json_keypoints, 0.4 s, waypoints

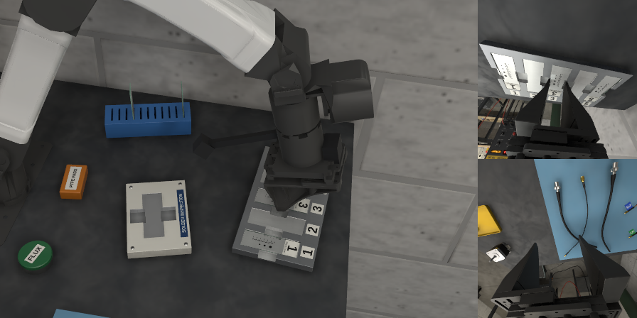R 398 -295 116, -7 -1 -100, 0 100 -1, 75. L 452 347 18, 27 -3 -96, 10 100 0, 26. Camera 443 -246 711, -7 69 -73, 99 15 5
{"right": {"points": [406.9, -293.8, 235.5, 398.2, -342.2, 116.2, 398.3, -247.2, 115.5]}, "left": {"points": [420.2, 350.0, 133.4, 454.5, 369.5, 17.7, 450.0, 323.6, 17.8]}}

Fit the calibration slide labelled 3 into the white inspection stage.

{"left": {"points": [419.1, 350.2, 134.6, 453.7, 368.3, 19.0, 449.3, 324.5, 19.2]}}
